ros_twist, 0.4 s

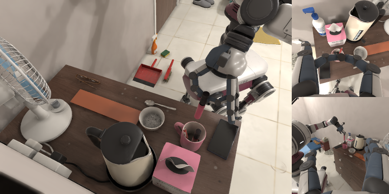R 512 -203 409, -5 100 -7, 100 5 4, 126, tips 0 -75 145, 23 74 147, 0 74 147, -23 74 147. L 539 414 265, 55 30 -78, 48 -88 1, 12, tips 0 18 128, 23 -84 143, 0 -13 130, -23 -85 143. Camera 764 628 676, -17 -56 -81, -93 35 -5

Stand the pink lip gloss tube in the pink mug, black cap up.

right_twist: {linear: {x: 0.000, y: 0.000, z: 0.000}, angular: {x: 0.00, y: 0.00, z: 0.00}}
right_gripper: {position: 0.126}
right_thumb: {thumb_x: 0.000, thumb_y: 0.000, thumb_z: 0.000}
right_index: {index_x: 0.000, index_y: 0.000, index_z: 0.000}
right_middle: {middle_x: 0.000, middle_y: 0.000, middle_z: 0.000}
right_ring: {ring_x: 0.000, ring_y: 0.000, ring_z: 0.000}
left_twist: {linear: {x: -0.006, y: 0.012, z: -0.004}, angular: {x: 0.01, y: 0.01, z: 0.04}}
left_gripper: {position: 0.000}
left_thumb: {thumb_x: 0.000, thumb_y: 0.000, thumb_z: 0.000}
left_index: {index_x: 0.000, index_y: 0.000, index_z: 0.000}
left_middle: {middle_x: 0.000, middle_y: 0.000, middle_z: 0.000}
left_ring: {ring_x: 0.000, ring_y: 0.000, ring_z: 0.000}
